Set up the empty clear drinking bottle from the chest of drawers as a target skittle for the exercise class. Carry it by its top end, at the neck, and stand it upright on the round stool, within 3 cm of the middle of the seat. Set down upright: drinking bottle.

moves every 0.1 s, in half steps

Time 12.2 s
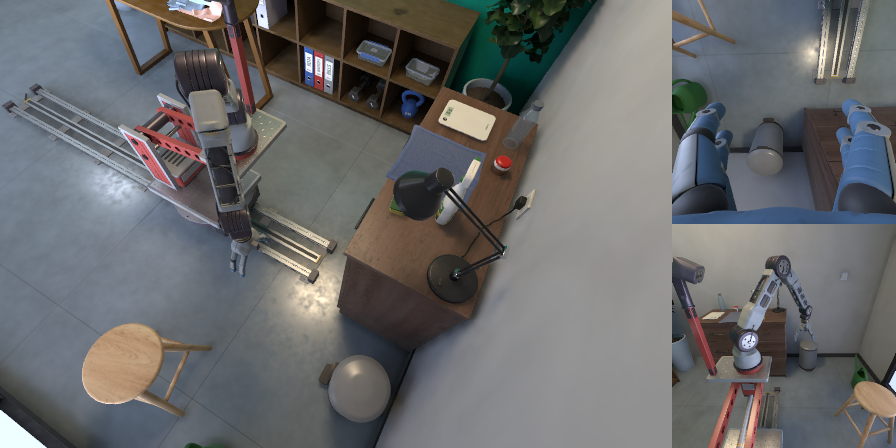C562 R443771362500600500548500588126t518426647i518574647m482574647r482426647e430636422

hold
R505496503t500504500i500496500m500496500r500504500
R514492509500502500500t500507500i500493500m500493500r500507500
R532482521500506500500t500510500i500490500m500490500r500510500
R552470533500510500500t500510500i500490500m500490500r500510500
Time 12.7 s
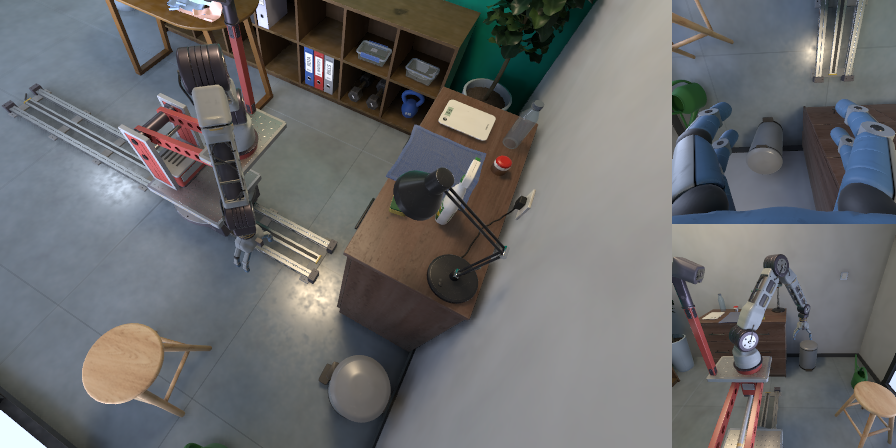C562 R446769364500600500550500587117t518433647i518566647m482566647r482434647e431635424

R574456548500514500500t500509500i500490500m500490500r500510500
R586446559500516500500t500507500i500490500m500490500r500510500
R592438566500518500500t500505500i500489500m500489500r500511500
R592432566500520500500t500505500i500489500m500489500r500511500
R592428566500520498500t500506500i500489500m500489500r500511500
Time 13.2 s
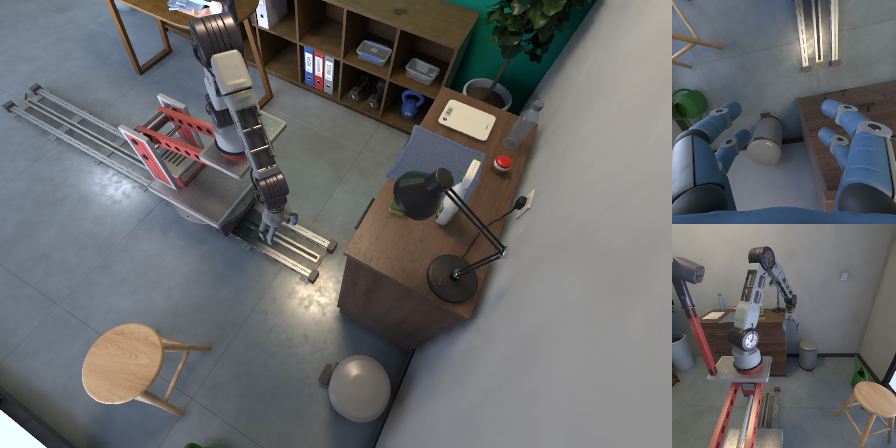C562 R468755379499600499563501578090t518445647i518550647m482550647r482450647e438627441

R591426564502518498500t500507500i500489500m500489500r500511500
R592424560502518498500t500508500i500489500m500489500r500511500
R592424556500518500500t500508500i500489500m500489500r500511500
R593422554500518500500t500509500i500495500m500495500r500505500
R596422551502518498500t500509500i500495500m500495500r500505500
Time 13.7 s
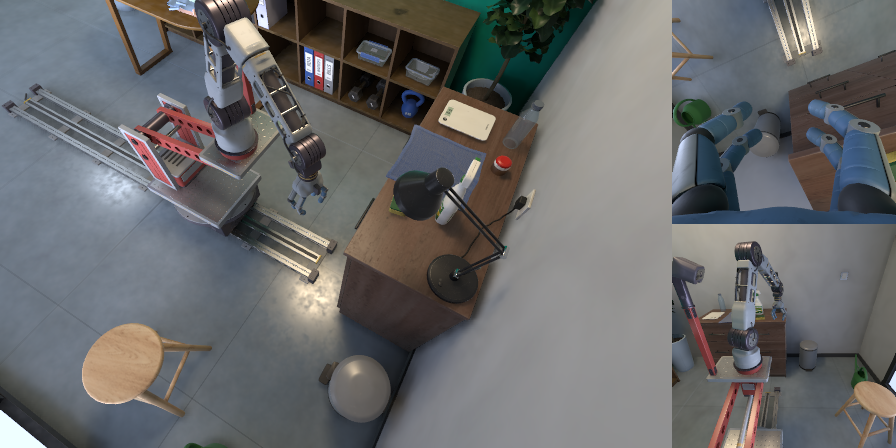C562 R495732396499600499576501565061t518458647i518535647m482535647r482465647e441622456

R596420549502518498500t500509500i500497500m500497500r500504500
R596422547500518498500t500505500
R596422547500520500500t500505500
R596422547502520500500t500504499i500494499m500494499r500506499
R596424549502518498500t500507498i500489497m500489497r500510497
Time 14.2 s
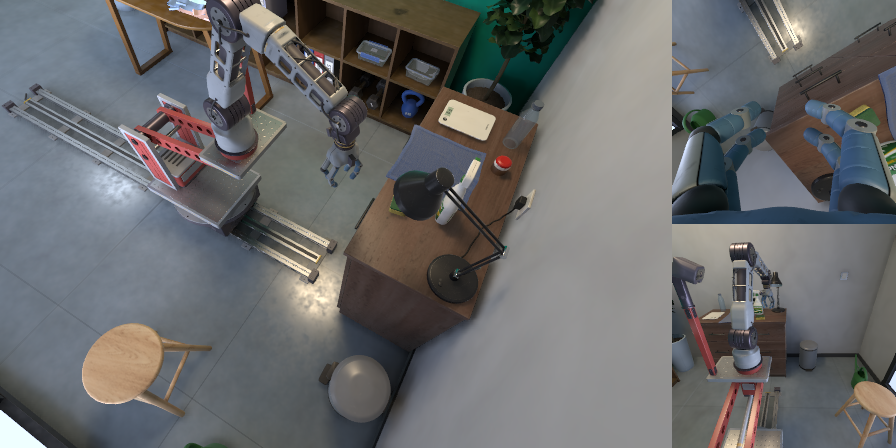C562 R518713408499600500585501552049t518467647i518532647m482532647r482469647e447622462

R596424551500518498500t500501500i500500499m500500499r500499500
R588432549500516498500i500504501m500504501
R573442542500514500500
R553456531500512500500i500503501m500503501
R534472522r500499500
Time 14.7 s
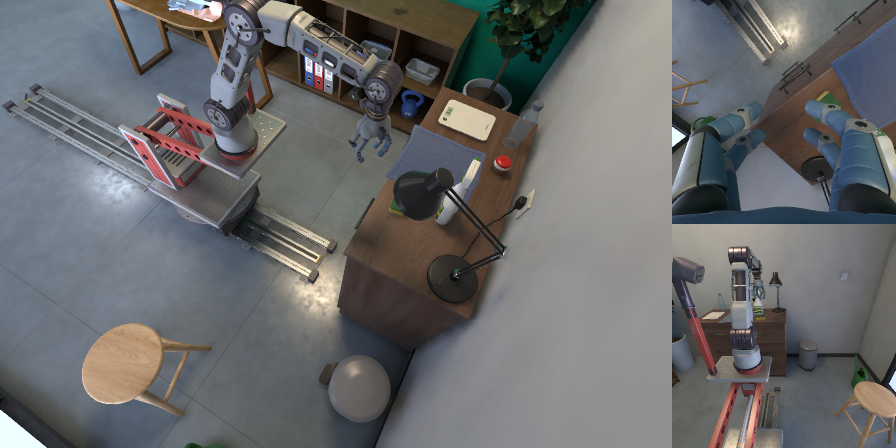C562 R540696420499600499592501539048t518468647i518532647m482532647r482468647e456625464

R518484512500504498500
hold
hold
hold
hold
B502500502
